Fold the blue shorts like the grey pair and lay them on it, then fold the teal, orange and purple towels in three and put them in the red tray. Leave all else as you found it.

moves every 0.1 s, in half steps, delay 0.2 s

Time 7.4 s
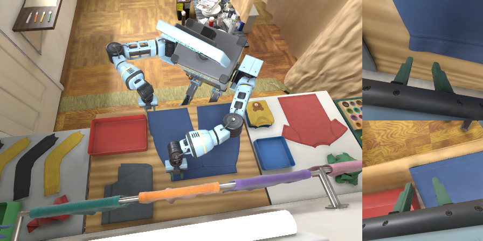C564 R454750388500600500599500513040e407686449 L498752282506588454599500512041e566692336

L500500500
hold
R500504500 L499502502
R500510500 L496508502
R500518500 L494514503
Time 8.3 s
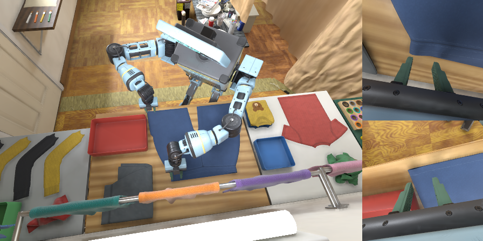C564 R454753388500600500599500513042e407688448 L497755283506588454599500513043e565694336

R499526502 L499520502
R500526500 L500518500
R500524500 L500516500
R500520500 L500514500
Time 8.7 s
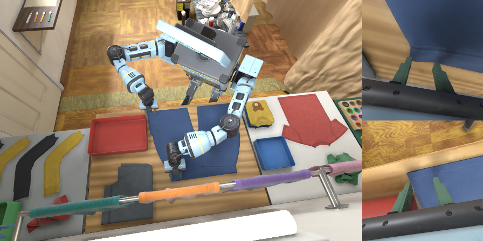C564 R454759388500600500599500513043e407691448 L496759283506588453599500513044e564696337

R500514500 L500510500
R500508500 L500506500
hold
hold
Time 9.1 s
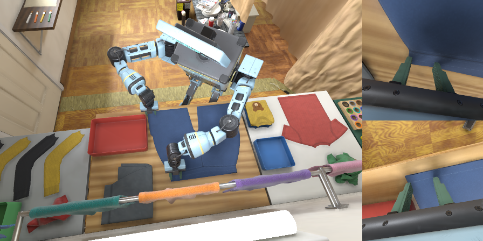C564 R454763388500600500599500513043e407694448 L496762283506588453599500513044e563698337

R500504500 L500504500
R500506500 L500506500
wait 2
R500504500500500500493 L500506500500500500493
hold
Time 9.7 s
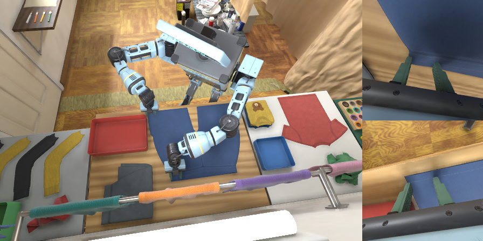C564 R454764388500600500599500513043e407694448 L496762283506588453599500513043e563698337

hold
hold
R498504499500500500496 L498506499502500501495
hold
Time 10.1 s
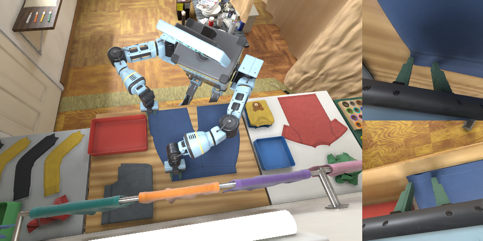C564 R454764388500600500599500513037e407694448 L496762283506588453599500513037e563698337

hold
hold
R498504499502500501493 L498506499500500500494
hold
hold
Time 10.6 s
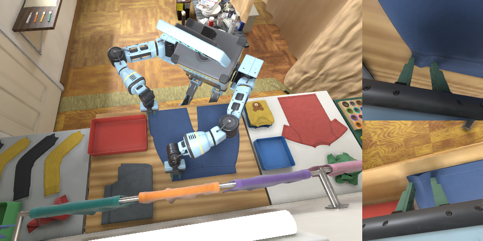C564 R454764388500600500599500513033e407694448 L496762283506588453599500513033e563698337

hold
R497504501500500500495 L498506499500500500494
hold
hold
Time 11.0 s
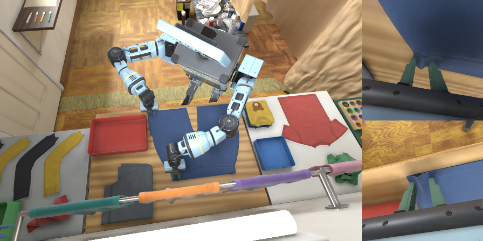C564 R454764388500600500599500513023e407694447 L496762283506588453599500513022e563698337

hold
R498504499501500503493 L500506500502500501494
hold
R500504500500500500500
hold
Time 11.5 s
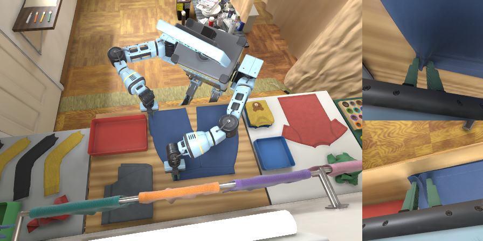C564 R454764388500600500599500513017e407694447 L496762283506588453599500513017e563698337

R497504501500500500495 L498506499500502500495
hold
R500504500 L501506498500500500500
Re503496495
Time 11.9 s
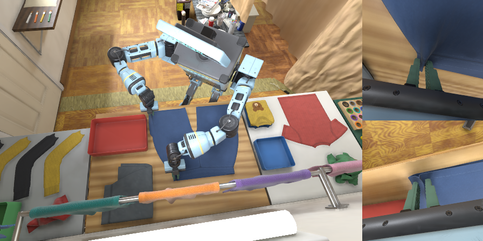C564 R454764388500600500599500513013e407694448 L496762283506588453599500513013e563698337

R500504500500500500494 L501506498500500500494
R500504500500500500494 L501506498500500500494
hold
hold
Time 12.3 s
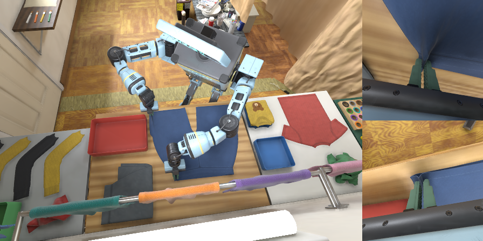C564 R454764387500600499599500513004e407693448 L496762283506588453599500513006e563698337

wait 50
R500498500 L501502498
R502492501 L501500498
R503482502501500498495 L501494498
R504472500 L503488499
R506464501 L503484499
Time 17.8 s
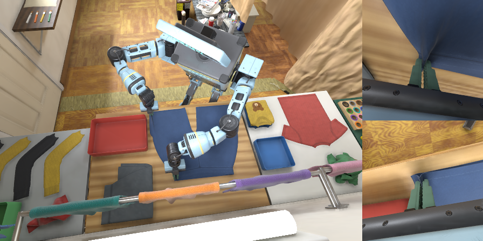C564 R454763388500600499599500513003e407693448 L496762283506588453599500513006e563698337

R509460501 L503482499
R511456502 L504480500
R513454501502500501500 L504478500e506480497
R515454502e505472491 L504478500
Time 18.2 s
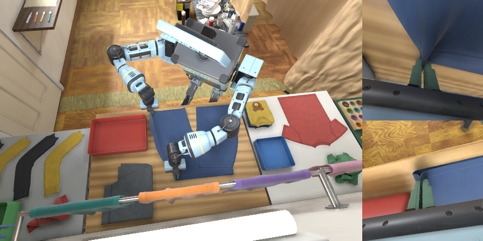C564 R455756388501600500599500513003e407690448 L497759283506588453599500513006e564696337

R515456502e506470494 L504480500e504488498
R518458501 L504482500e508490498
R520460502 L504484500
R521460503 L505484499
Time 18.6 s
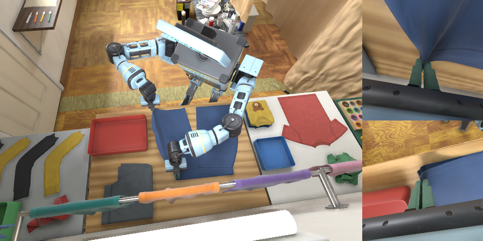C564 R458746388500600500599500513003e408684447 L497754283506588453599500513006e566692336

R523460504502500501500 L506484501
R526460503 L506484501
R527460502503500499500 L504484500
R529462503504500500500 L505484499
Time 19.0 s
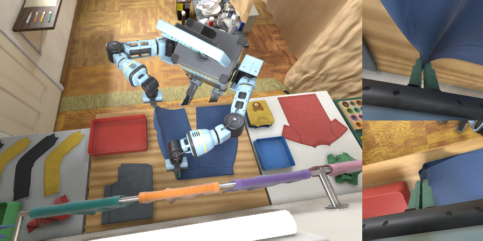C564 R463737389500600501599500513003e410680444 L499751284506588453599500513006e567690335

R530464504504500500500 L507486500
R534464506504500500500e519468479 L507486500
R536464505504500500500 L507486500
R536464505504500500500 L507486500
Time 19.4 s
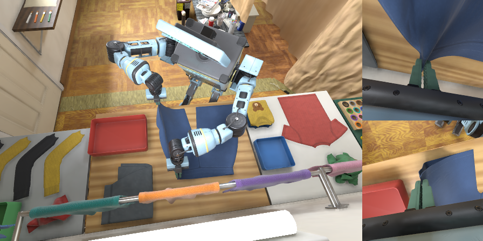C564 R469729389500600503599500513003e412676440 L500748283506588453599500513006e569689335

R538466506504500500500 L507488500
R538470506504500500500 L506490501
R536472505504500500500 L507490500
R533478503504500500500 L507492500
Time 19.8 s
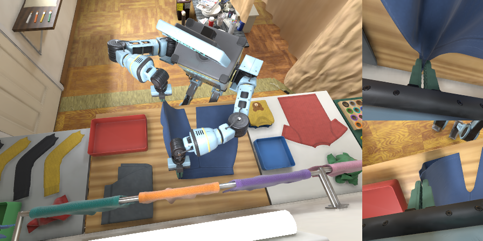C564 R477721390499600506599500513003e417669435 L501745284506588453599500513006e571687334

R529482503504500500500 L505494499
R520486502 L504496500
R514490503502500501500
R508494502
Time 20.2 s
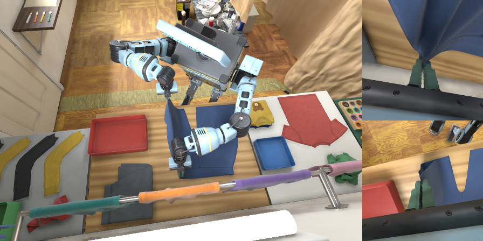C564 R484716391499600509599500513003e421666430 L503743284506588453599500513006e573686334

hold
hold
hold
hold
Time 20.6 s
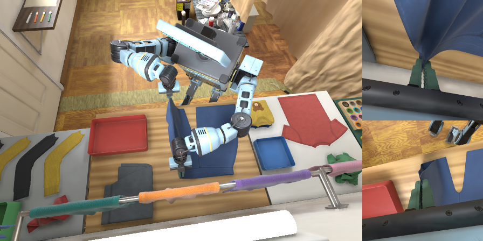C564 R486715391498599510599500513003e423665429 L503743284506588453599500513006e573686334

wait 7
B497503500
B493508500
B489515500
B485520500
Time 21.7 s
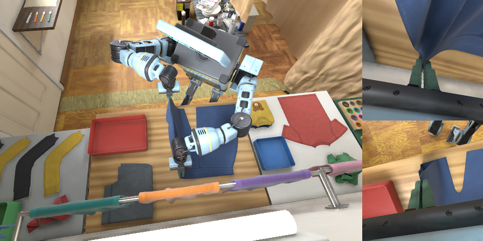C564 R486715391499599510599500513003e423665429 L503743284506588453599500513006e574686334

B481525499
B478529499
L502498501 B476532499
B475534500
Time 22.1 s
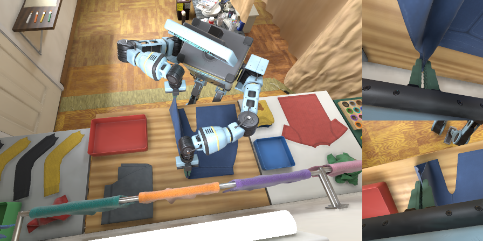C564 R497715393499599510599500513003e433665431 L513743285506588453599500513006e583686335

B474536500
B473536499
B473536499
B474534499
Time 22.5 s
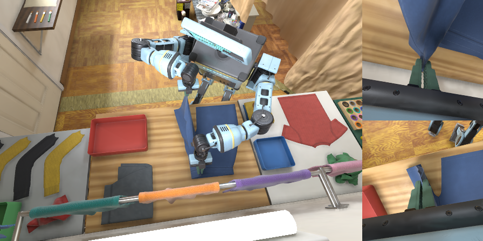C564 R514715396499599510599500513003e451665433 L531743288506588453599500513006e601686338

B476532499
B479528499
B482524500
B485520500
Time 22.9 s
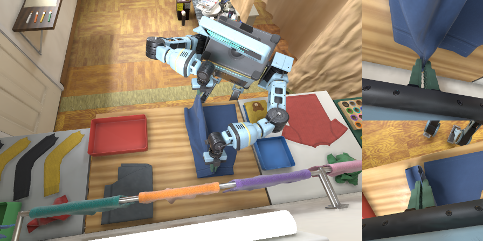C564 R533715399498599510599500513003e470665436 L549743291506588453599500512006e619686341

B489515500
B493509500
hold
hold
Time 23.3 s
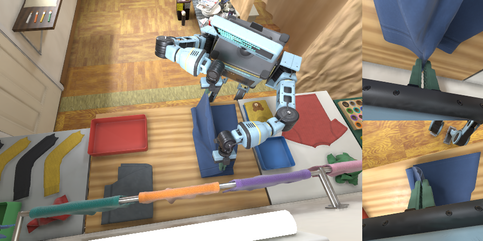C564 R544715400498599510599500513003e481665438 L560742292506588453599500512006e630686342

hold
hold
hold
hold
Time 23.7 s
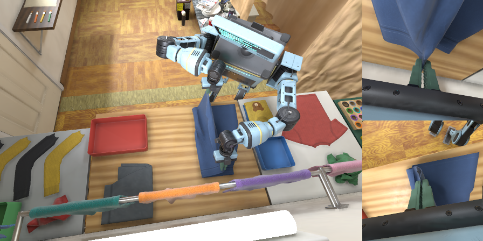C564 R545715400499599510599500513003e482665438 L561743293506588453599500512006e631686342

hold
hold
R506502501
R513506501 L502502501499500502500
R520508502 L503502499500500504500
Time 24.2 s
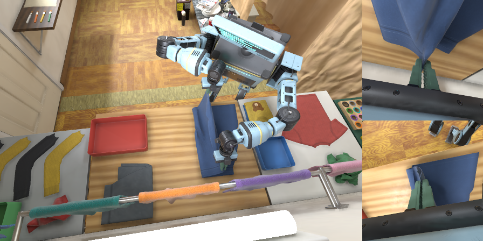C564 R545715400499599510599500512003e482665438 L561743292506588453599500512006e631686342

R524510502 L505504499500500504500
R531514502 L507504500500500504500
R537518503 L506506501499500506500
R542522503497500501500 L505506499499498509500
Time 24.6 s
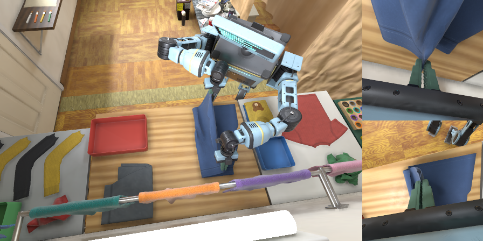C564 R549717401498599510599500513003e483665435 L562743292503588453599503512006e633686342

R543524502 L506508497499498509500
R543526502499500502500e531496470 L507508500499500509500
R543528502499498502500 L507508500499500509500
R542528503497498501500 L507508500499500509500
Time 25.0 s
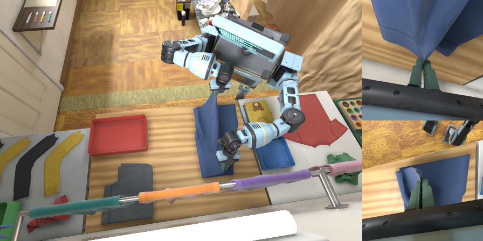C564 R558722401498600509599501512003e488665429 L563745292499588453599509513006e637687341

R540530502497500501500 L505508499498500508500
R537532500 L505508499498500508500
R536532502499500502500 L507510500499498509500
R534530501496500502500 L505512499498500511500
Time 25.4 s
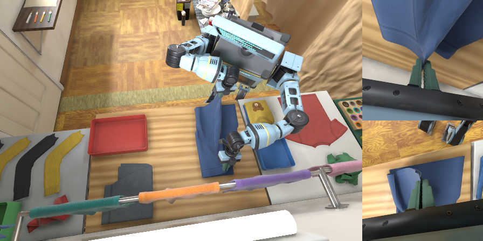C564 R567728402496600508599502513003e495665423 L564747292493587452598515513006e642689339

R534532501 L505512499498500511500
R532534500497500501500e532506477 L506510497499500509500
R530536501499500502500e534504478 L505510499499500509500
R528538500496500502500 L505512499498500511500
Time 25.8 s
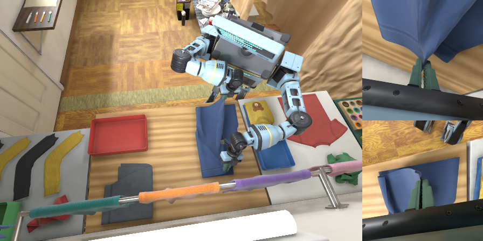C564 R575735402495600506599504513003e502668417 L566749292487586451597522513006e647691339

R528540500496498502500 L505514499498500511500
R528540500496498502500 L506514497497500510500
R526542499496500502500 L505514499497500510500
R526544499495500504500 L505516499499500509500
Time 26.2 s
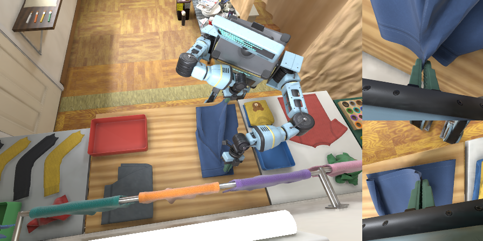C564 R581743402493600504599506514003e509670412 L567752292480584450595530513006e652693338

R523544500495500504500 L504516500499500509500
R521542500495500504500 L505514499498500511500
R517538498 L504514498498500511500e516504500
R515532497498500503500 L503512499499500506500e513504501
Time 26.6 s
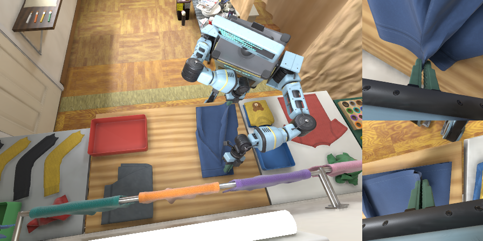C564 R586753402490600501599509513003e517674407 L568755291475582449592536512006e656696338

R510528499498500503500 L504510498499500506500e507506500
R507522500 L503508499
R505516499497500501500 L501506498500500504500
R503508499
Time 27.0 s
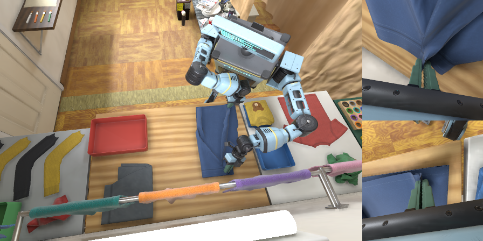C564 R589760402488599499598512513003e523677404 L569757291470580449590541512006e659697338

hold
hold
R500500500
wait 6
R504500500500500500510 L503498499500500500503
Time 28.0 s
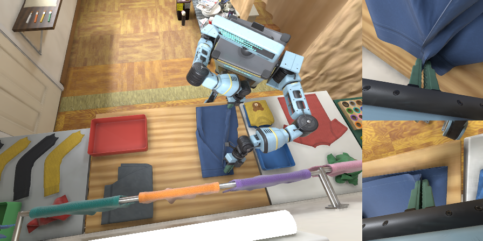C564 R590761402488599498598512513003e524678404 L569758291469580449590543512006e660697338

R508500502500500500516 L507496500500500500512
R511498502 L509496501
R511498502500500500509 L509496501500500500509
R509500501 L509496501
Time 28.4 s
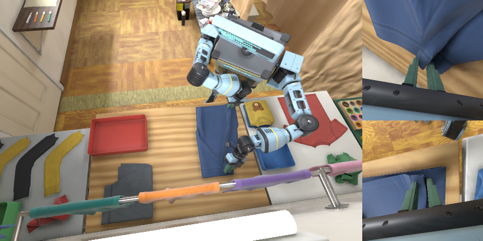C564 R591761402488599498598512513019e525678403 L570757291469580449590543512018e660697338

R509500501500500500509 L510496503500500500509
R511498502 L510496503
R510498503e506510497 L509496501
Re499514497
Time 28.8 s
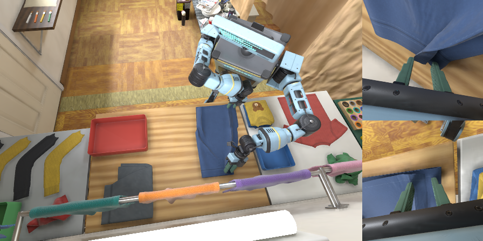C564 R593761402488599498598512513037e527678403 L572756291469580449590543512036e662697338

hold
hold
hold
R500498500 L506500501
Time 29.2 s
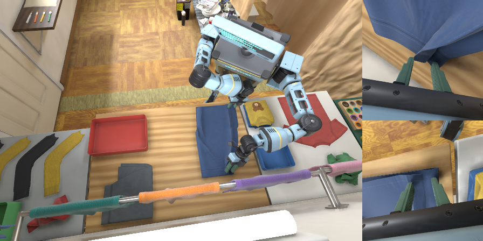C564 R594761403488599498598512513037e527680402 L573756291469580449590543512036e664697338

R498496499501500498497 L512500503
R495492497500500496500 L521498503
R492490498501500494500 L525498505
R489492498501500494500 L529496503
R489496498501500494500 L528496504501500498500
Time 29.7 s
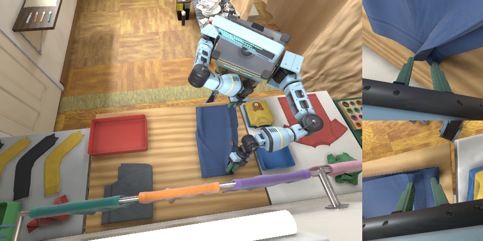C564 R594760402489599498599511513034e526680403 L575756292469580449590543512036e666697339

R484500496501500491500 L529490505500500496500
R480502495501500491497 L527482509501500494500
R479504497502500492500 L524474507501500491500
R482504499501500494500 L518470508502500489500e502472501
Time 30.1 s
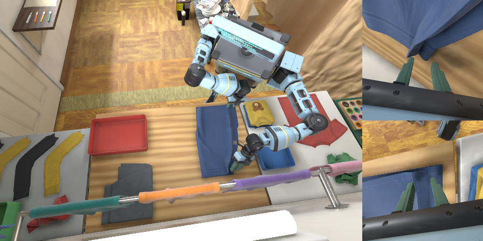C564 R591759402495600499599505513034e520681404 L581755293470580449590541512036e672696340

R489506498 L514470508503500488500
R494506499 L507470508504500489500
R497508498 L502472508507500488500
R498510499 L501470510511502485500
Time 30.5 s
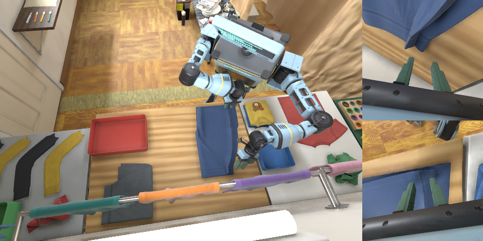C564 R587760401499600500599501513031e513682406 L586748294476583450593534512036e674691340

R500512500 L501470510511502485500
R500512500 L501474510512502486500
R500510500 L500480507510502490500
R500508500 L500486507507502492500
